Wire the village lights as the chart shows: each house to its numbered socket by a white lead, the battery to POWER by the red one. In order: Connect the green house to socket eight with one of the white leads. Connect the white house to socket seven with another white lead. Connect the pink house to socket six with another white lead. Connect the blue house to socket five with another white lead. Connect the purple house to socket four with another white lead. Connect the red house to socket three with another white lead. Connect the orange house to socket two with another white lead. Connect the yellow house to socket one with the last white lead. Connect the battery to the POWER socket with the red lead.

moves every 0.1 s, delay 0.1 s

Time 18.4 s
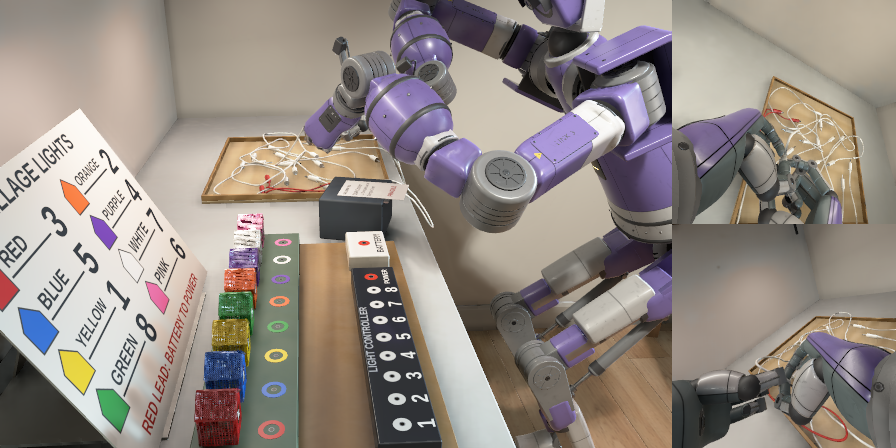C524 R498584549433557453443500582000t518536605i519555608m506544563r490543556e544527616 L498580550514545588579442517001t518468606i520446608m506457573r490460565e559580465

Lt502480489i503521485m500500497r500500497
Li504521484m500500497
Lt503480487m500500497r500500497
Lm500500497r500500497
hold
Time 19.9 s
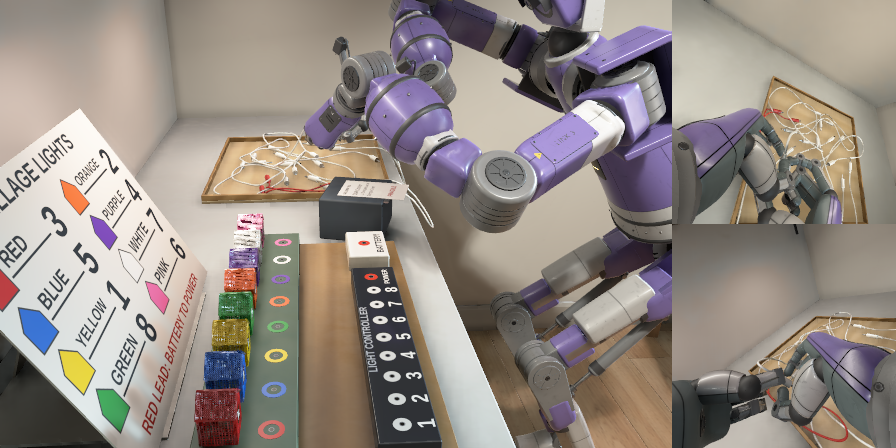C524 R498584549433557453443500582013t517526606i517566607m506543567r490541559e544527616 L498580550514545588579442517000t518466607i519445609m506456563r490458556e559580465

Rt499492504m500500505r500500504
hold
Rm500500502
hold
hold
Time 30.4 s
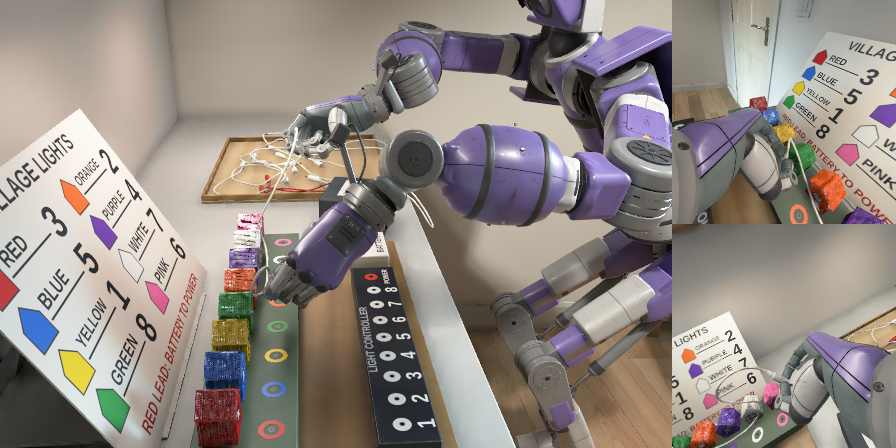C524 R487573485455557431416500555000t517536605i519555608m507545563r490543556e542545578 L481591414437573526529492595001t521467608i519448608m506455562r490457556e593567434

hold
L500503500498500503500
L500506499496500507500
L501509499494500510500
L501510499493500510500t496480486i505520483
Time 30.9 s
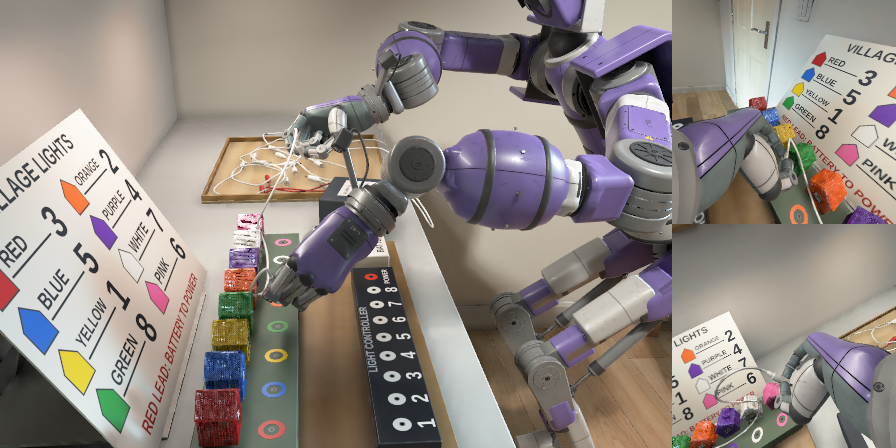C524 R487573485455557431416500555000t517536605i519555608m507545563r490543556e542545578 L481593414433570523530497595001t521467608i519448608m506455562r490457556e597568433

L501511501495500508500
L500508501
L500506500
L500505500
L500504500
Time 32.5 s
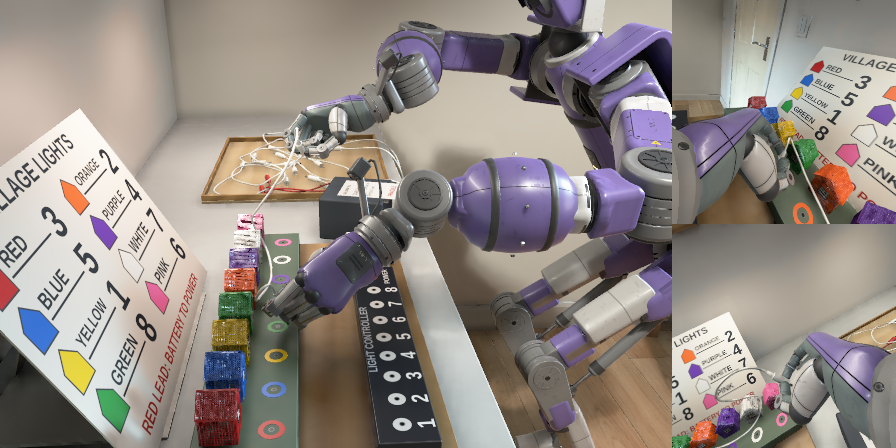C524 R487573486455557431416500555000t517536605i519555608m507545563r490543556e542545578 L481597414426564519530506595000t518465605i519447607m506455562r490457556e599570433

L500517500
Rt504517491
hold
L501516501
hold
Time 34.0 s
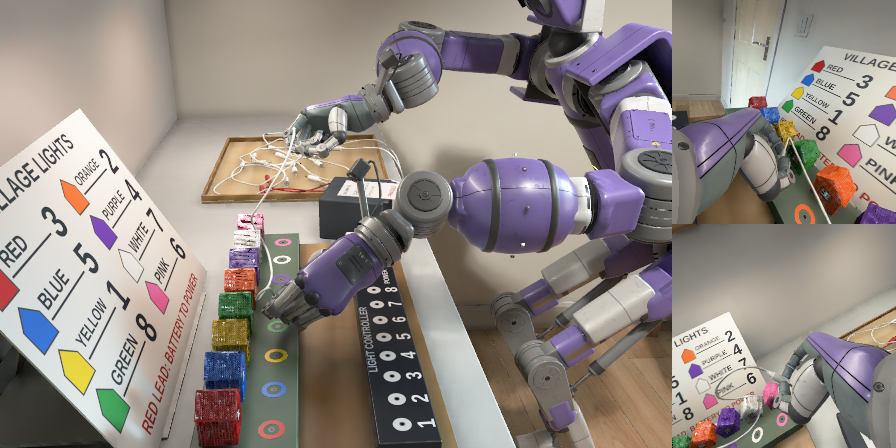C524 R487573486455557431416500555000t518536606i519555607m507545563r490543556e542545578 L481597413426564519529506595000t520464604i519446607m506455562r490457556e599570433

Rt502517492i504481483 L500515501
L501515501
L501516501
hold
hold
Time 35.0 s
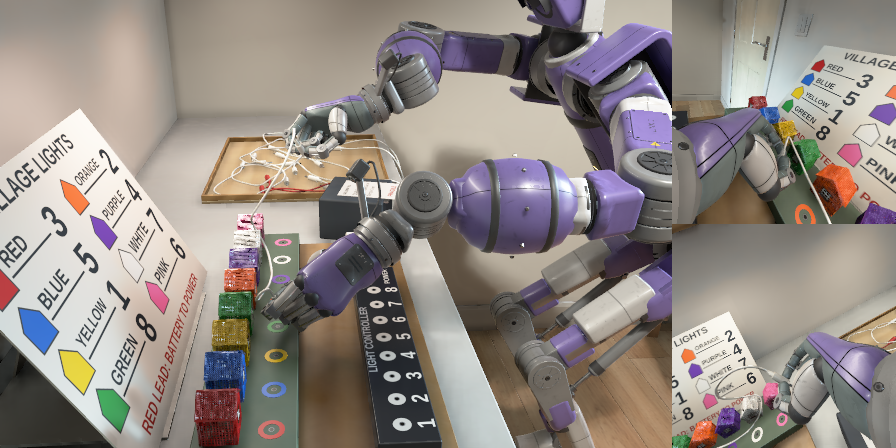C524 R487573486455557431416500555000t518536606i519555607m507545563r490543556e542546578 L481597413426565519530506595000t520463604i519446607m506455562r490457556e599570433

L500500501
hold
hold
hold
R499498505 L500489500
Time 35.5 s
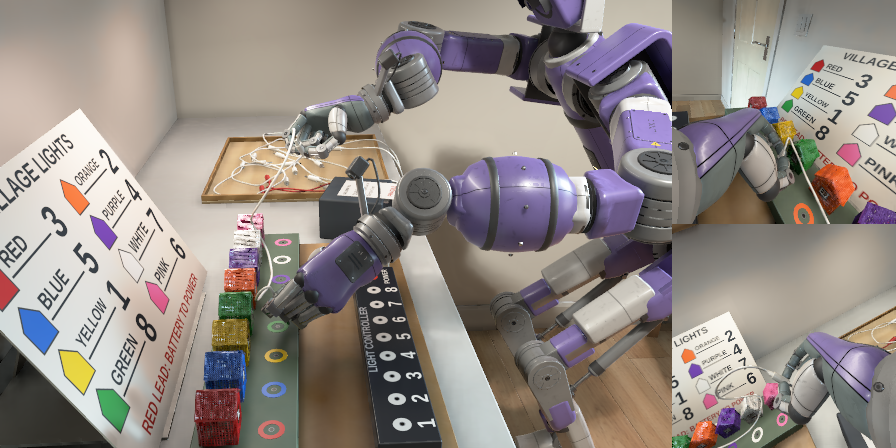C524 R487573486455557431416500555000t518536606i519555607m507545563r490543556e542545578 L481597414427565519529505595000t519463604i519446608m506455562r490457556e599570433

R499495510 L500474501
R499492515 L499455508t502485491i504518487
R499492518 L499446518t502490495i503514491r500499499e494486500
R499490520 L499444529499499498500t502489495i503512492
R499489521 L499451537499498495500t502486493i503514490
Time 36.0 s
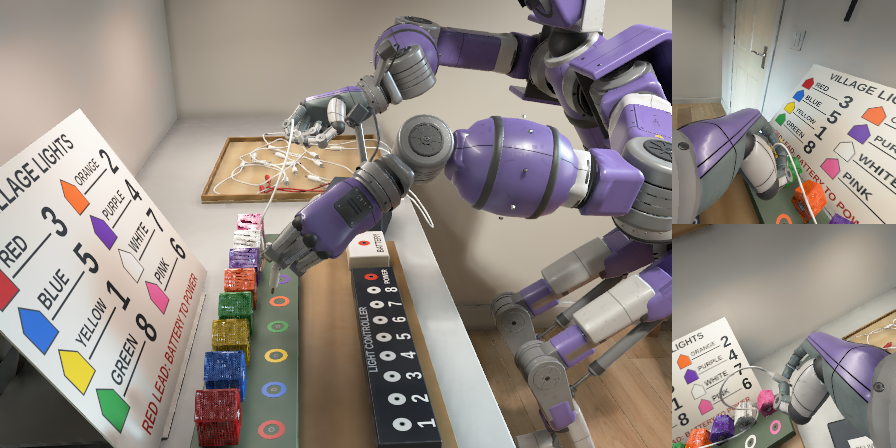C524 R486569493455557431416500555000t518536606i519555607m507545563r490543556e540543586 L481576420427566518529506596000t517461604i520452606m506455562r490456555e596564433

R499494514 L499472527499498495500t503484491i504516488r500501500
R499498505 L499490511t503482488i504518485
Lt503481488
hold
Li504519484
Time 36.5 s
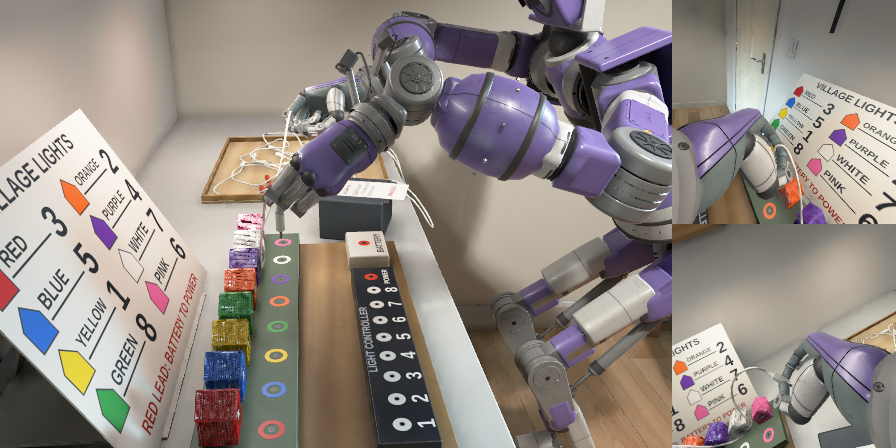C524 R486567496455557431416500555000t518536606i519555607m507545563r490543556e540542589 L480568427430569516527505596000t517460605i520452607m506455562r490457555e592564435

hold
L500500500t504481487
hold
hold
hold
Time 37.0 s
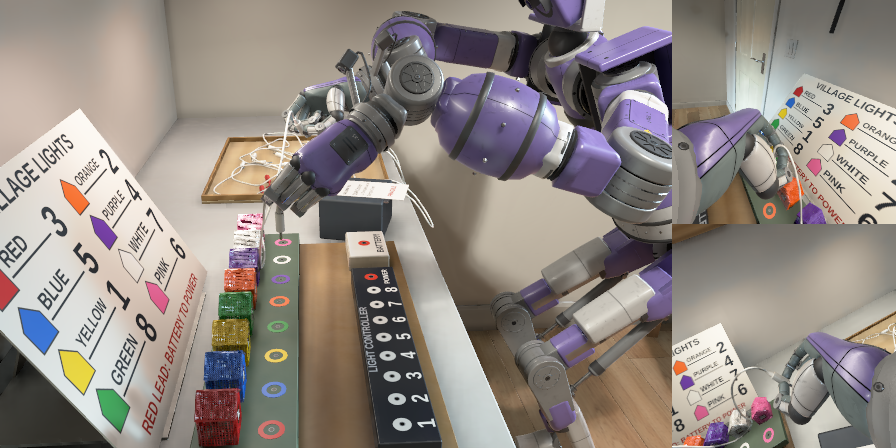C524 R486567497455557431416500555000t518536606i519555607m507545563r490543556e540542589 L480568427430569516527505596000t517460605i520452607m506455562r490457555e592564435

hold
hold
R500498505 L502489515
R500497510 L503477531
R499495515 L503469545499501497500
R499494518 L501470552498503493500
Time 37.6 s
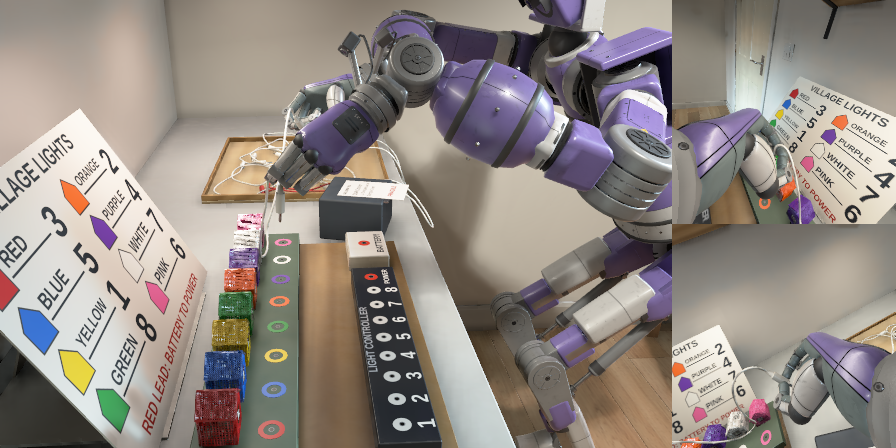C524 R486567499455557431416500555000t518536606i519555607m507545563r490543556e539541591 L481562435430569516527505596000t517460605i520452607m506455562r490457555e590563435

R499493520 L497476558495506486500e458485522
R499493522 L493483561492509479500e451479530
R499493522 L490489560491511474500e449474538
R499492523 L488493561490512472500
R499492523 L486500561491511474500
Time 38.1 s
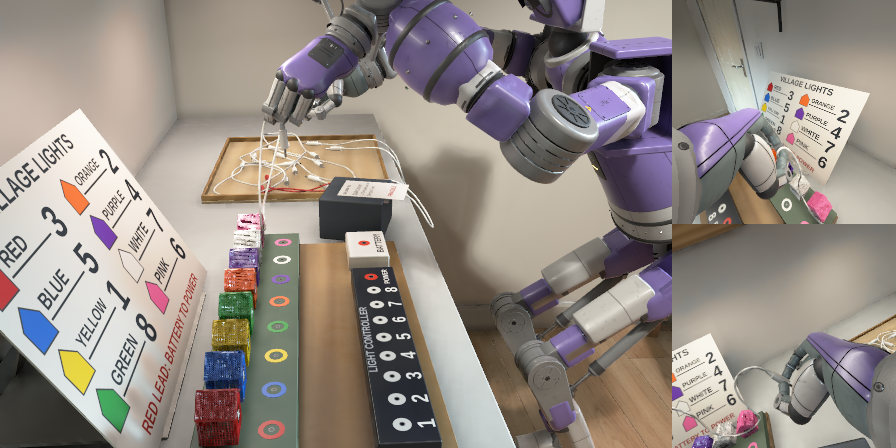C524 R486563510455557431416500555000t518536606i519555607m507545563r490543556e539539601 L480553465458589515542504591000t517460605i520452607m506455562r490457555e569555448

R499493523 L484507562492510479500
R498494523 L481517557495506487500
R499494523 L479525554497503493500
R499497523 L478531551e481506538
R499500523 L477532549e485506536
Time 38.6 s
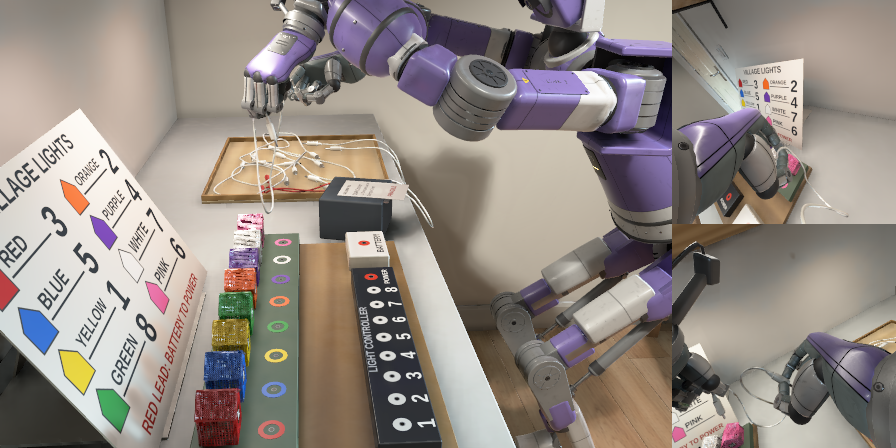C524 R485560522455557431416500555000t518536606i519555607m507545563r490543556e540538613 L472561494486599509553500585000t517460605i520452607m506455562r490457555e550548473

R499504523 L477535548
R499507523 L479537545
R499511521 L484542532
R499513520 L490544519
R499514519 L495540506
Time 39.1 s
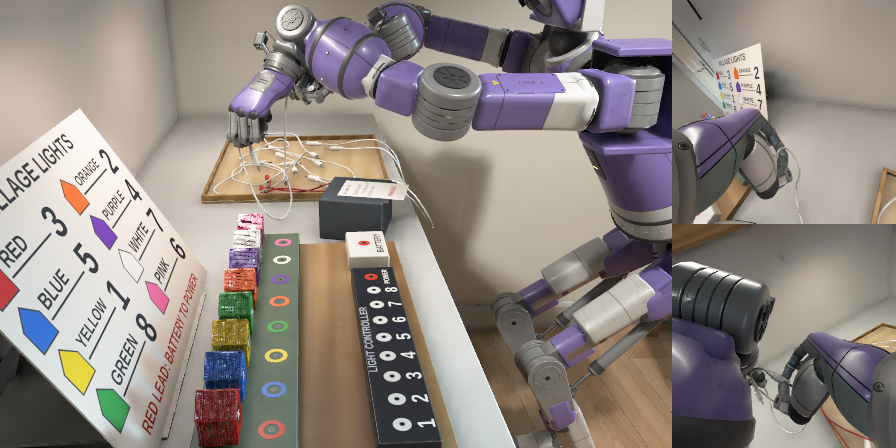C524 R484563534455557431416500555000t518536606i519555607m507545563r490543556e542540625 L462580515486599509553500585000t517460605i520452607m506455562r490457555e543553492

R499514519 L498532501
R499514519 L498526497
R499515519 L497524496
R499515520e507505518 L496523493
R499515519 L495520492
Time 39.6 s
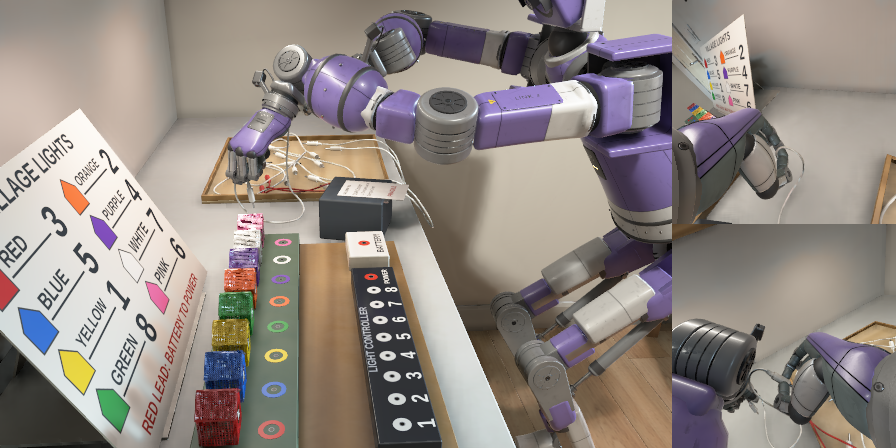C524 R484570544455557431416500555000t518536606i519555607m507545563r490543556e544545634 L460596515485599509553500585000t517460605i520452607m506455562r490457555e543563492

R499514518 L494516490
R500515519 L494514489
R499514519 L493512488
R499515519 L493512488
R499514517 L492512488
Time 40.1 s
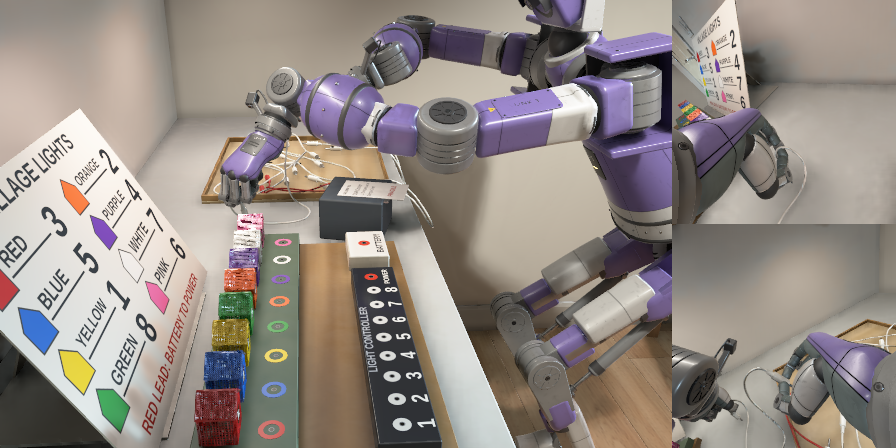C524 R483578553455557431416500555000t518536606i519555607m507545563r490543556e548549643 L457604509485599509553500585000t517460605i520452607m506455562r490457555e544567491

R499512515 L493511488
R500510513 L493510489
R500508511 L494509491
R500504507 L496505494
R500502502 L499502498
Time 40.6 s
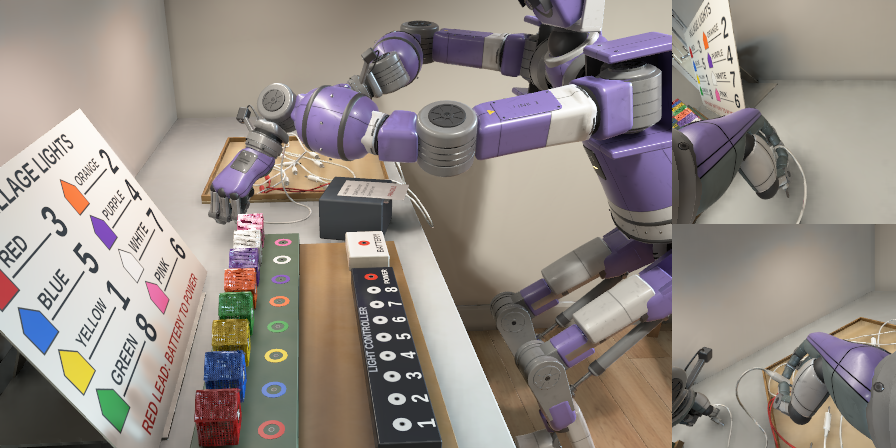C524 R483583560455557431416500555000t518536606i519555607m507545563r490543556e552553649 L453609504486599509553500585000t517460605i520452607m506455562r490457555e544568492

hold
hold
hold
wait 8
Lt503482489i504517486m500500501r500500501
Lt500495500i500502498m500500503r500501504
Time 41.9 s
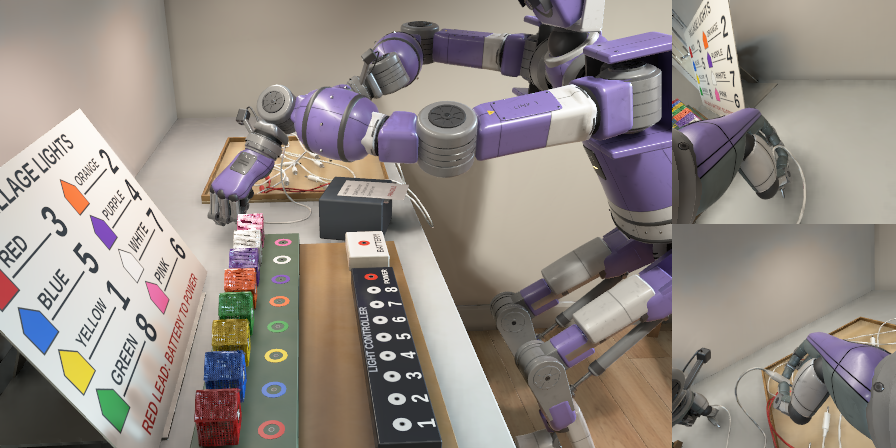C524 R483584560455557431416500555000t518536606i519555607m507545563r490543556e552553649 L453609504485598509553500585000t517460605i520452607m506455562r490457555e544568492

Lt498516509i497477508m500500506r500502508
Lt498527510i496470509m500502511r500501507
Lt497527508i496467507r500501506
Li498481502m500501506r500501504
Lt499508500
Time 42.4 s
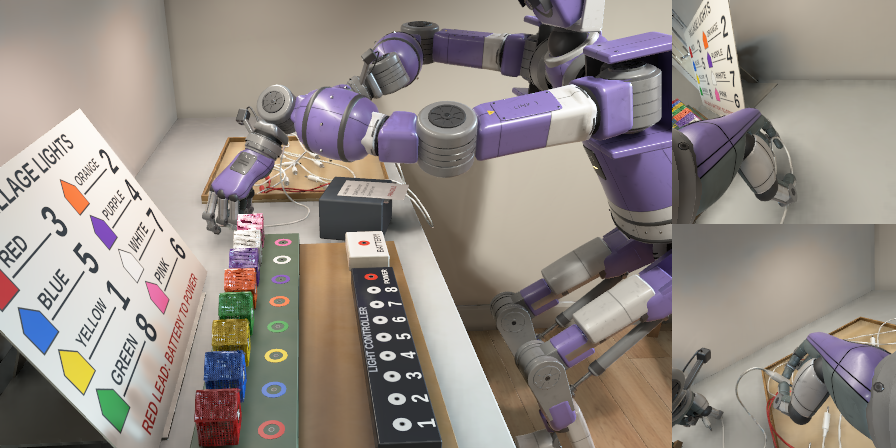C524 R483584560455557431416500555000t518536606i519555607m507545563r490543556e552553649 L453609504485598509553500585031t514485615i515421617m506457573r490459564e544568492

hold
L500499500t501503500
Lt501501500
hold
hold
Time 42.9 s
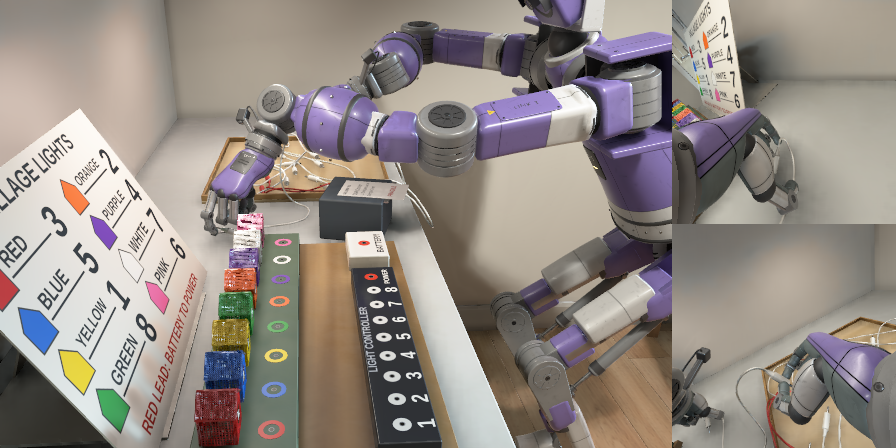C524 R483584560455557431416500555000t518536606i519555607m507545563r490543556e552553649 L453609504485598509553500585039t515490615i515416616m506457574r490460566e544568492

L500499500
L500497500
L500496500
L500495500e499494499
L500494500
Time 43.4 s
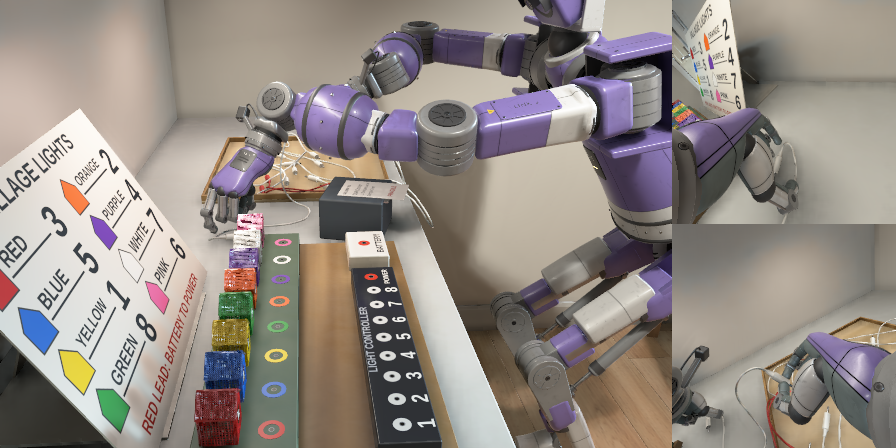C524 R483584560455557431416500555000t518536606i519555607m507545563r490543556e552553649 L453608504485598509553500585039t515490615i515416616m506457574r490460566e544568492

L500492499
L498488497
L495480492
L493470489
L494458489
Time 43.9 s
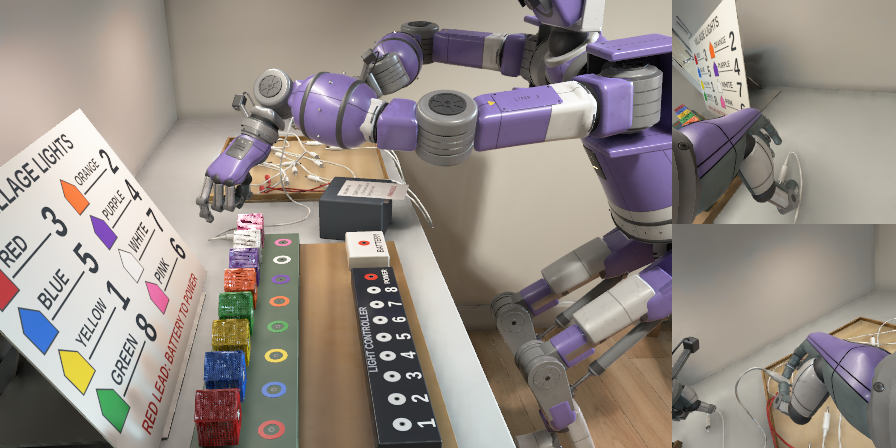C524 R483584560455557431416500555000t518536606i519555607m507545563r490543556e552553649 L451599501485598509553500585039t515490615i515416616m506457574r490460566e543562493

L495452493
L497452496
L499462497500500500500
L500481499
hold
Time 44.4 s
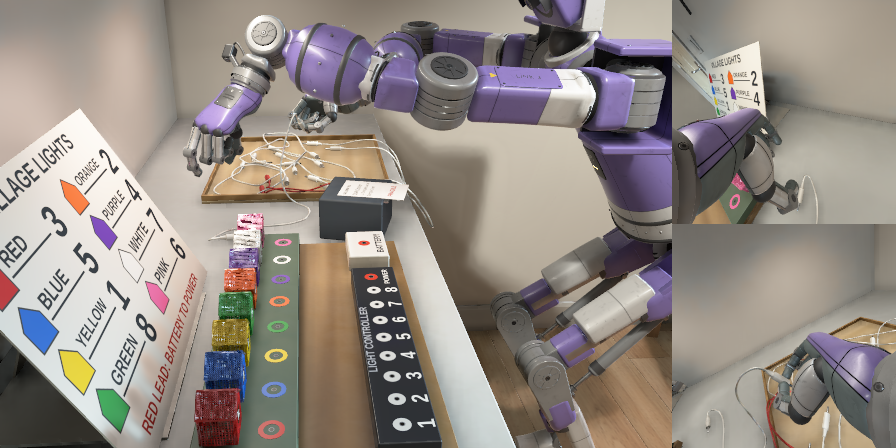C524 R483583560455557431416500555000t518536606i519555607m507545563r490543556e552553649 L450580499485598509553500585039t515490615i515416616m506457574r490460566e542551497

L499501500
hold
hold
L509497511507502503500t500499498i500501498
L518494521514503505500t501493491i501507491e507516458
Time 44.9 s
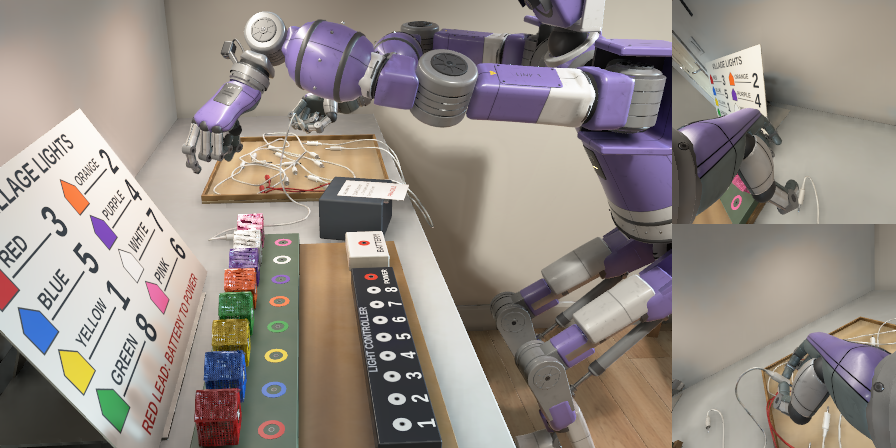C524 R483584560455557431416500555000t518536606i519555607m507545563r490543556e552553649 L450579499485598510553500585039t515490615i515416616m506457574r490460566e542549498

Ri505481482 L527492528520504507500t502488492i502511492e511520452
L533491537526505507500t502489494i502511494
R500500500 L538489543530505507500t501490498i501509499
L540489544531505505500t500498499
L539488545529505504500i500504500
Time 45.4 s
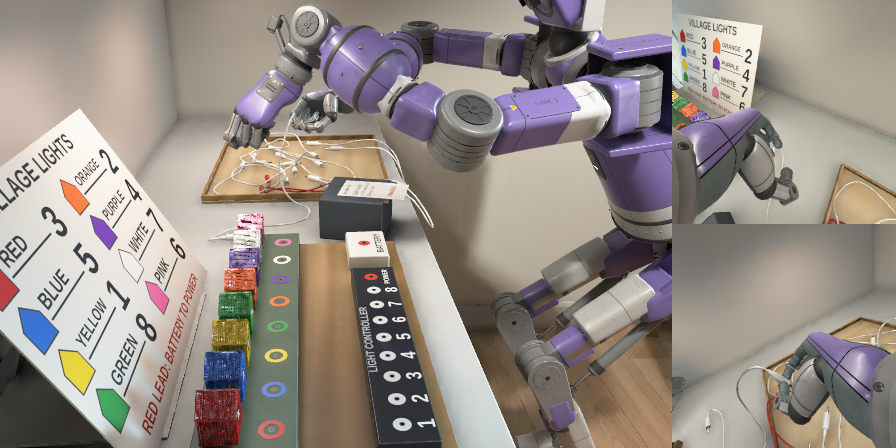C524 R483583560455557431416500555000t518536606i519555607m507545563r490543556e552553649 L465574519475583549561474575018t517477607i517430608m506457574r490460566e548561477

L538489546528505502500t500501500
L536491547526505501500t500499500e507525496
L535493549525506499500t501496500e505523501
L525499549519505499500t500499499i500502499
L509510545510503499500t500494498i501507497m500500498r500500498
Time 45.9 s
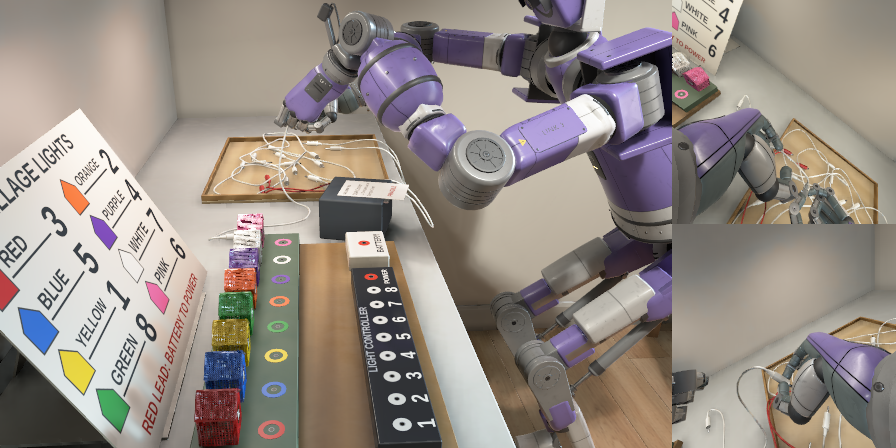C524 R483584560455557431416500555000t518536606i519555607m507545563r490543556e552553649 L484568544478553582568447552015t517475607i517433608m506457574r490460566e552575473

R499500500501500500500 L499514535t500499500i500501500m499500500r499500500
L497509517t501495499i501504499m500500499r500500499
Lt500500501i499497501m500500501r500500501
Lt500500501
Li499497501
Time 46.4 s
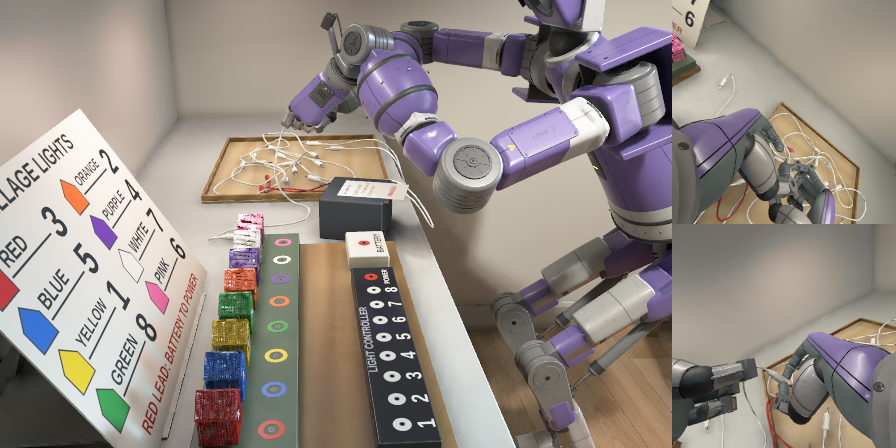C524 R483583560455558432416500555000t519536606i519555607m507545563r490543556e552553649 L484572555480548585568444548011t517472606i518435607m506457574r490460566e551579479

hold
hold
L496512508502501496500
L493522515504503493500
L494523517503503494500
L498514511501501497500
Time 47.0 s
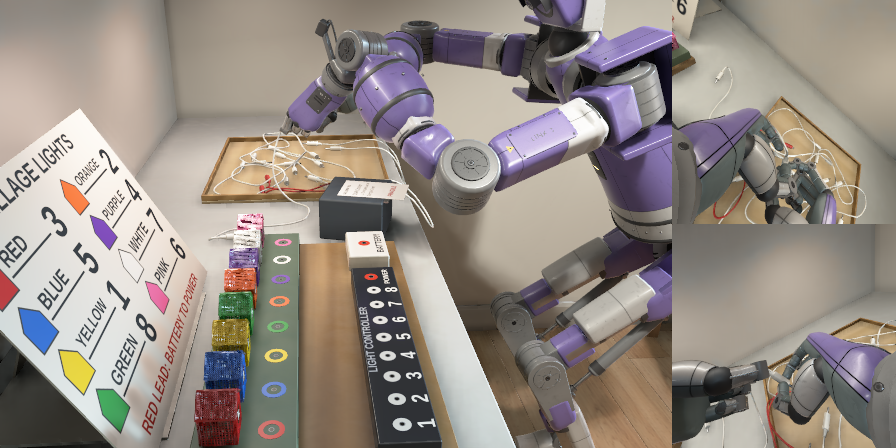C524 R483583560455558432416500555000t519536606i519555607m507545563r490543556e552553649 L483576558484547587566440545012t517472607i517434608m506457574r490460566e550581482

L500505505
hold
hold
hold
L500500500t501495500i501505500
hold
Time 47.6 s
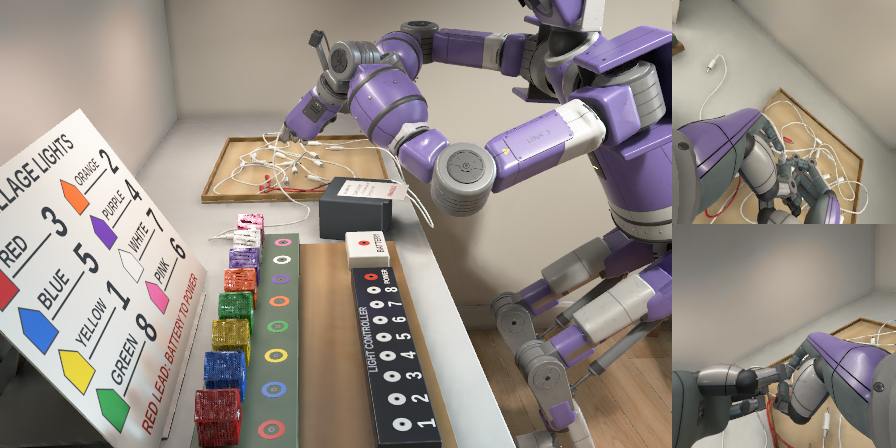C524 R483583560455558432416500555000t519536606i519555607m507545563r490543556e552553649 L482580561486546587565438543012t517472607i517434608m506457574r490460566e550583484

Li501505500
Li500505500
Li500505500
Lt499499500i500505500
Lt500497500i501505500
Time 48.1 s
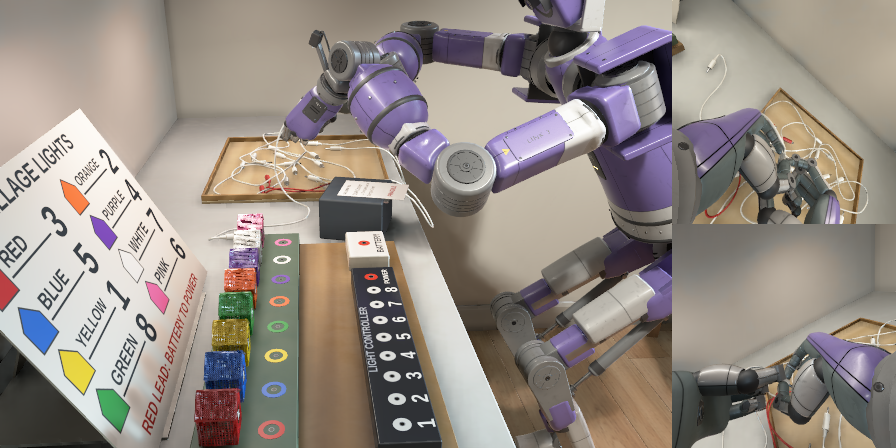C524 R483584560455558432416500555000t519536606i519555607m507545563r490543556e552553649 L482580561486546587565438544003t518467607i518442608m506457574r490460566e550583484

Lt500499500i501505500
Lt500497498i501504498
Lt501487493i502512493m500500498r500500498
Lt503479487i504518486m500500497r500500497
Lt503478486i504520485m500500497
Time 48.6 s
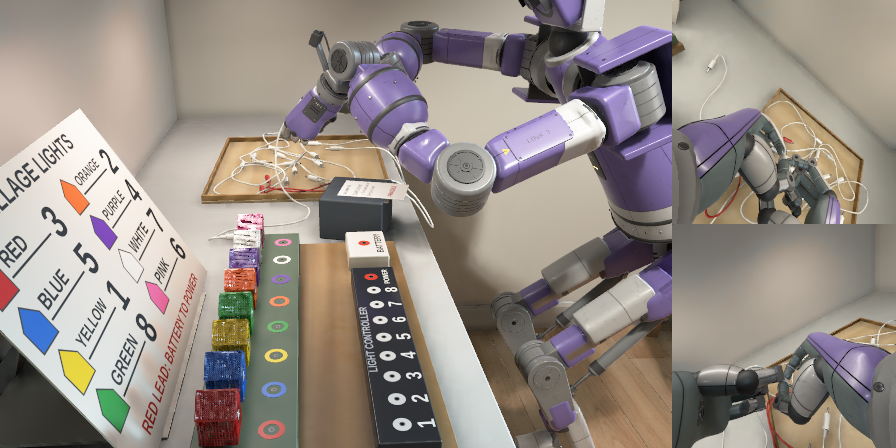C524 R483583560455558432416500555000t519535606i519555607m507545563r490543556e552553649 L482580561486546587565438543000t518466606i520445608m506457572r490460564e550583484

Lm500500497r500500497
Lt502482490i503517489m500500497r500500497
Lm500500497
Rt500518491i505481484m500501499 Lt502481488i504518487m500500497r500500497
Lt503478487i505520485m500500497
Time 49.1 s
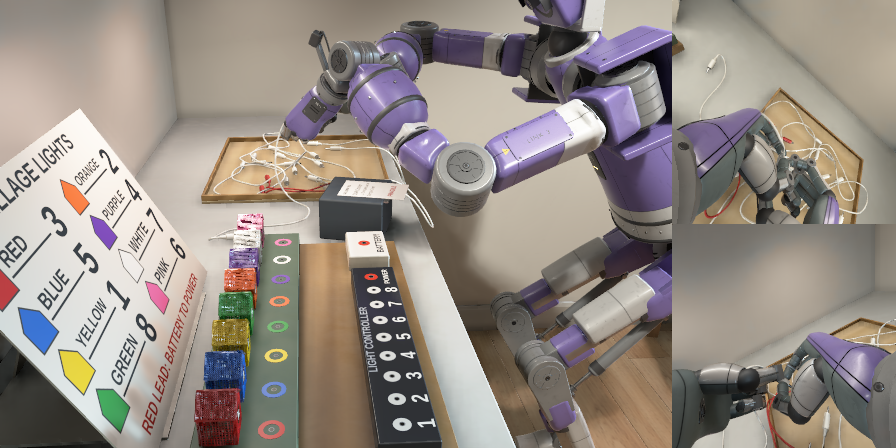C524 R483584560455558432416500555000t519535607i519554607m507545563r490543556e551553649 L482580561486546587565438544000t518465606i519445608m506457568r490460560e550583484

Lt503481488i504518487m500500499
Lt501490495i502508494m500500502r500500502
Lt500501499i500496498m500500504r500500506
Lt500505501i499491500m500500506r500500507
Lt500506501i499491500m500500506
Lt500506501i498493500
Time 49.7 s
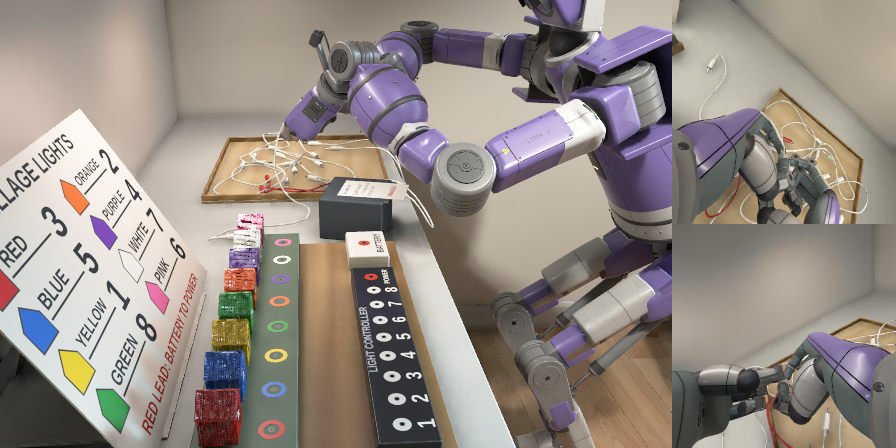C524 R483584560455558432416500555000t519535607i519555607m507545562r490543556e552553649 L482580561486547587565438544004t518467606i519439608m506457571r490460565e550583484

Lt500502500i499498500
hold
Lt500499500i500501500
Li500501500
L500501500
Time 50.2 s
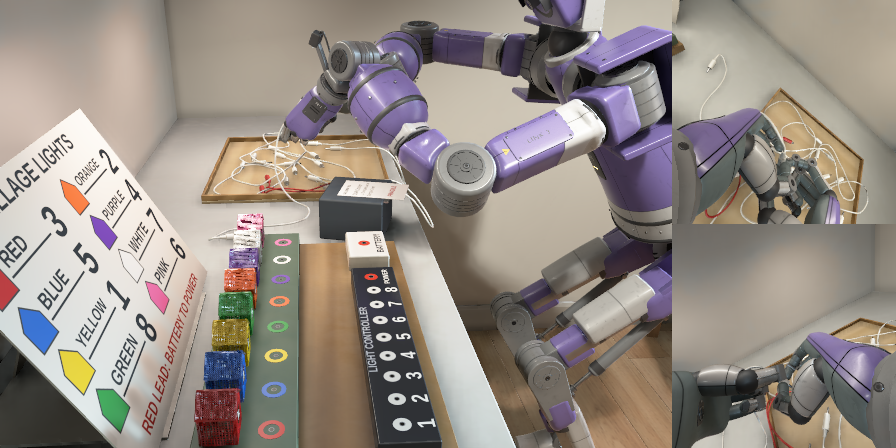C524 R483583560455558432416500555000t519535607i519555607m507545562r490543556e552553649 L482580561486546587565438544009t518470607i518436608m506457574r490460566e550583484

L501502501
L502503502
hold
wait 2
Rt500519490 Lt500495500i501505500
hold
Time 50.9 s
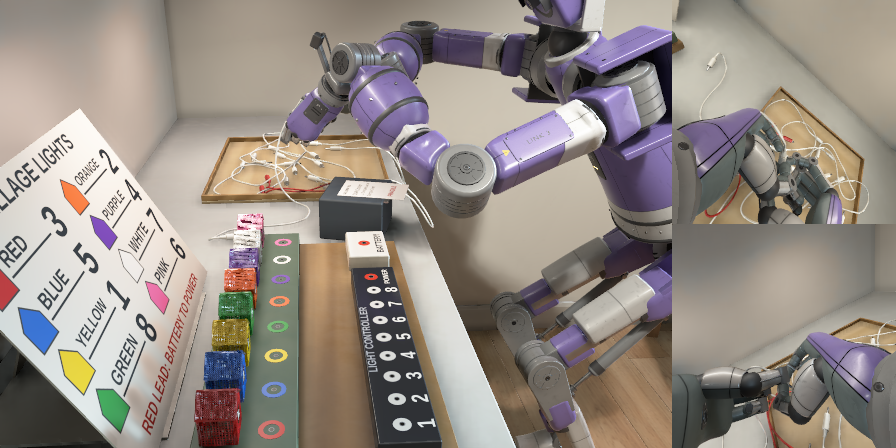C524 R483583560455558432416500555000t519535607i519555607m507545562r490543556e552553649 L483581562486546587565438544009t518470607i518436608m506457574r490460566e550583484

Li501505500
Lt500500499i500505500
Lt500503499i500505500
Li500505500
Lt501497499i501504498
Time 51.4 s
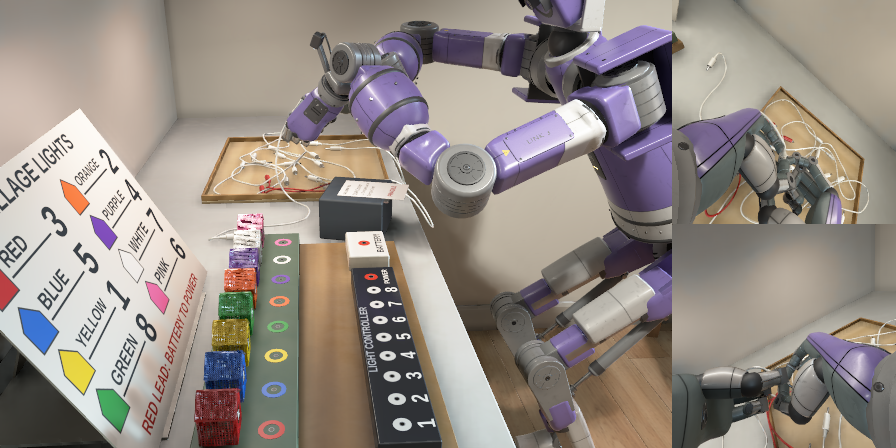C524 R483584560455558432416500555000t518535607i519555607m507545562r490543556e552553649 L483581562486546587565438544002t517467606i518443608m506457574r490460566e550583484

Lt501487495i502510493m500500497r500500498
L500500500t502483492i503513490r500500497
R500500500 Lt501484492i503514491m500500497
Lm500500497r500500497
Lt501484491i503515490m500500497r500500497
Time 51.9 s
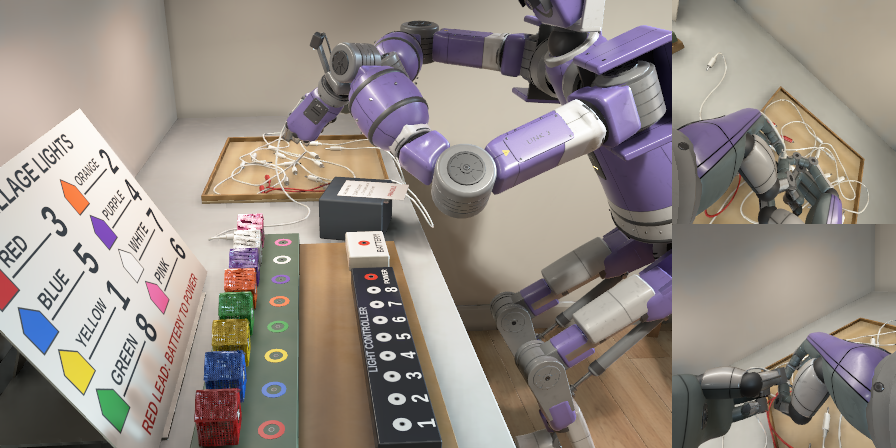C524 R483583560455558432416500555000t518535607i519555607m507545562r490543556e552552649 L483581562486546587565438543000t518466606i519444608m507457571r490460563e550583484

Lt502483490i504516489m500500497
Li504517489m500500497r500500497
Lt502482490i504517488m500500497
Li504518488m500500497r500499497
Lt502481489i504518487m500500497
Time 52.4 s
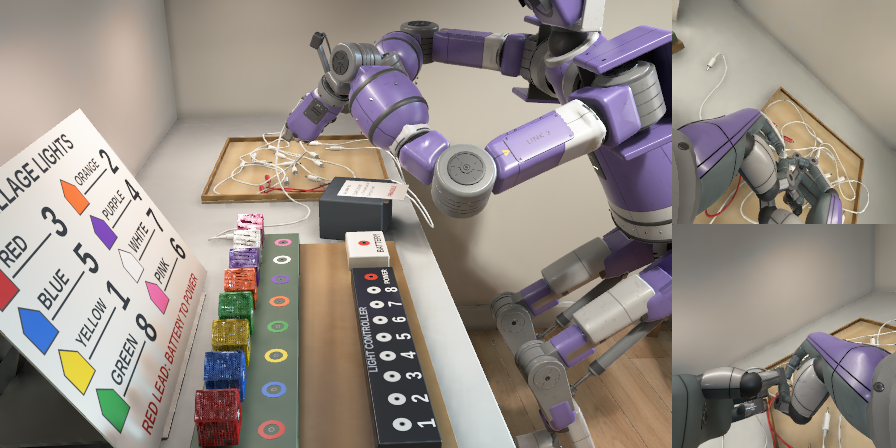C524 R483583560455558432416500555000t518536607i519555607m507545562r490543556e552552649 L483581562486546587565438544000t518465606i518444609m507456567r490460559e550583484

Lr500499498
Lt502480488i504519486m500499498r500499498
hold
hold
Lt502479487i504520485r500499500
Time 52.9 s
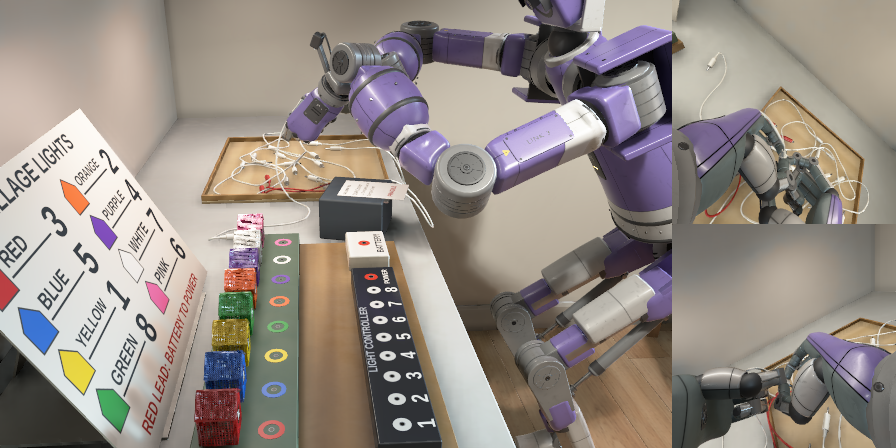C524 R483583560455558432416500555000t517536607i519555607m507545562r490543556e552552649 L483581562486546587565438544000t518465606i519444609m507456563r490458556e550583484

Lt502481489i504518487
Lt501490496i502508493m500501504r500501504
Lt500502499i500495498m500502508r500501505
Lt499508501i498489499m500502508r500503507
Lt500509502i498488500m500500507r500502507
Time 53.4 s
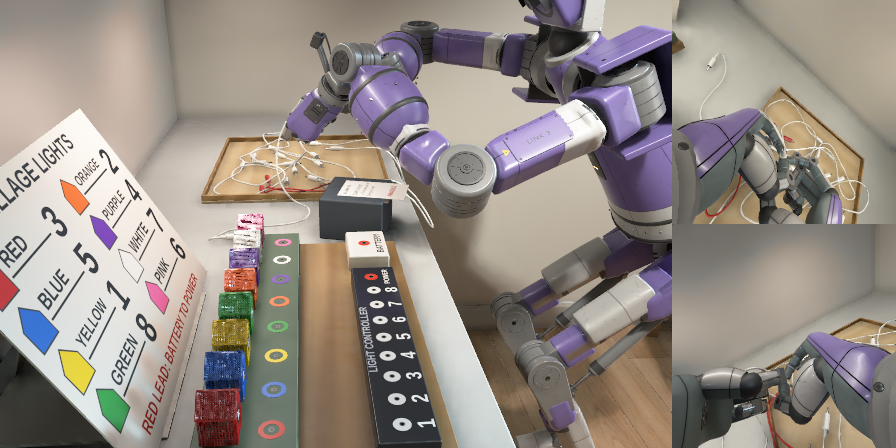C524 R483583560455558432416500555000t517536607i519555607m507545562r490543556e552552649 L483581562486546587565438543000t518465606i520444608m507457567r490458559e550583484

Lt500508502i498491501m500499504r500501505
Lt500502499i499498500
hold
Li500501500
Lt500499500
L500496497
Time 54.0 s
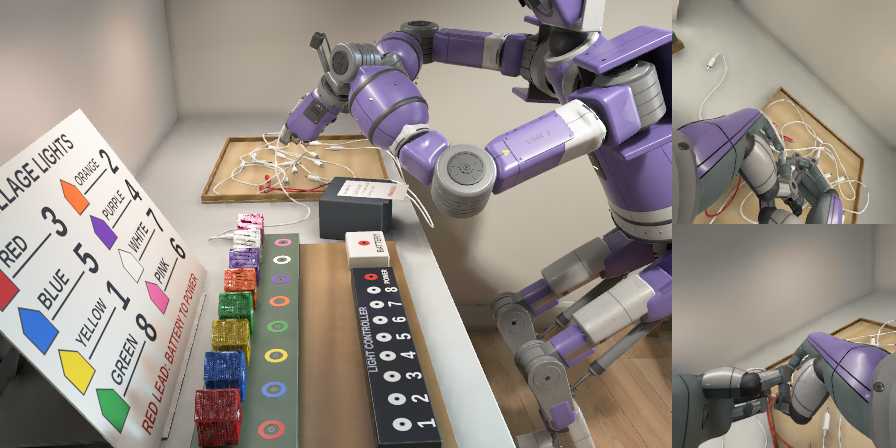C524 R483583560455558432416500555000t517536607i519555607m507545562r490543556e552552649 L483581562486546587565438544013t517473606i517433608m507457574r490460566e550583484

L501490491
L501484486
L502481485
L502484488
hold
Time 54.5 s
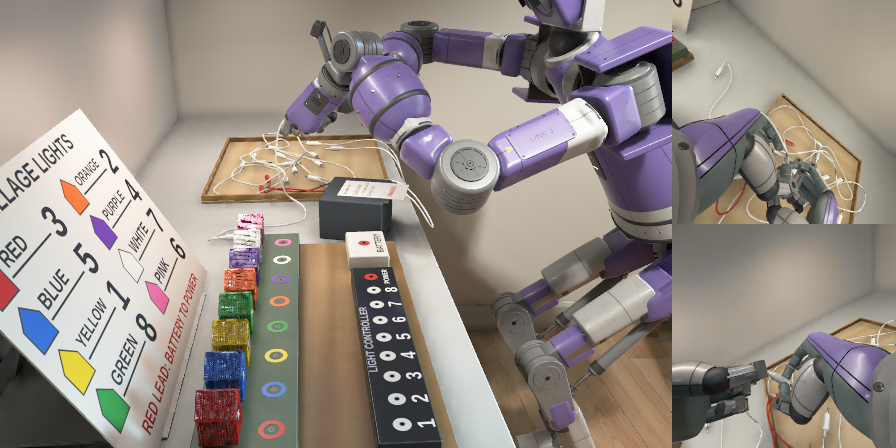C524 R483583560455558432416500555000t517536607i519555607m507545562r490543556e552552649 L483574556486546587565438544013t518473607i517433608m507457574r490460566e550581482

L500498498
hold
hold
hold
L498511508501499502500e502506500
L497520515503497503500
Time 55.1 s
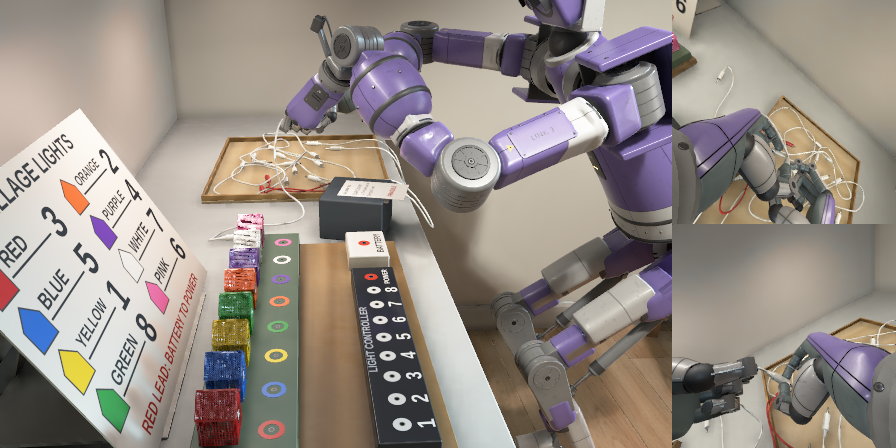C524 R483583560455558432416500555000t517536607i519555607m507545562r490543556e552552649 L483574556485546588565438544013t518473607i517433608m507457574r490460566e550580481

L498520515
L499512510
L499506505
hold
L500500500
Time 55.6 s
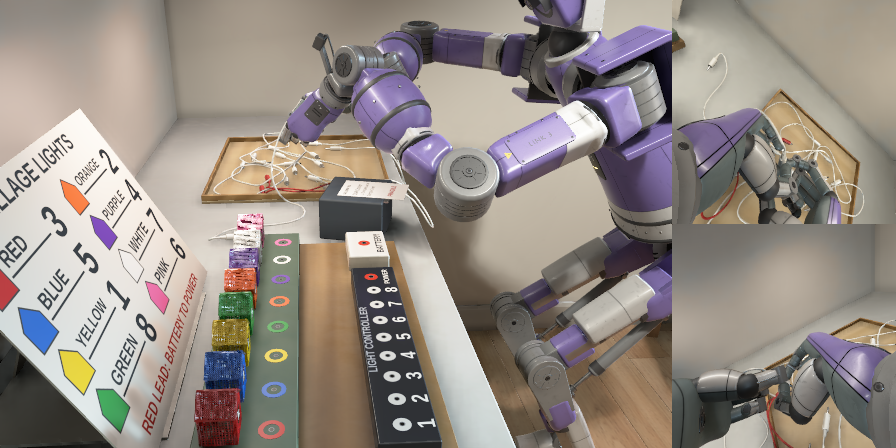C524 R483583560455558432416500555000t517536607i519555607m507545562r490543556e552553649 L482580561483544588565438544013t518473607i517433608m507457574r490460566e551584483

hold
Lt500498500i500503500
Lt500496500i501505500
Lt500496500
Lt500497500i501505500
Lt500498500i500505500
Lt500498500i500505500
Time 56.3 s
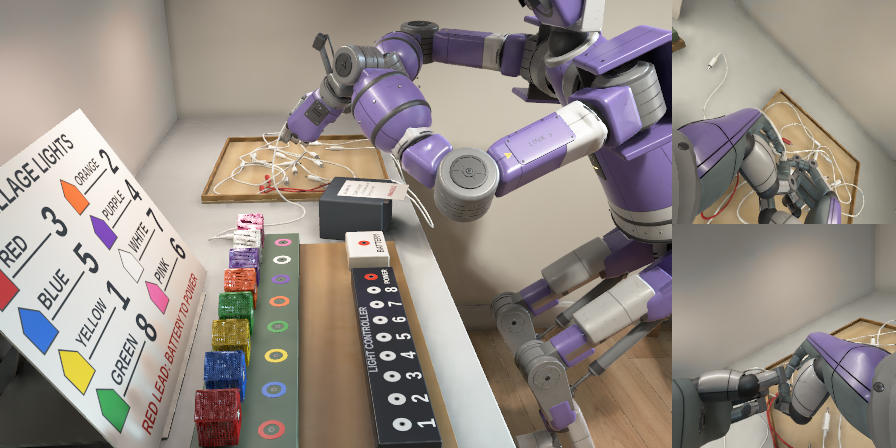C524 R483583560455558432416500555000t517536607i519555607m507545562r490543556e552553649 L482580561483544588565438544006t518469607i518439608m507457574r490460566e551584483

Lt500503500i500505500
Li501505500
Li501505500
Lt500501500i501505500
Lt501494498i501504497
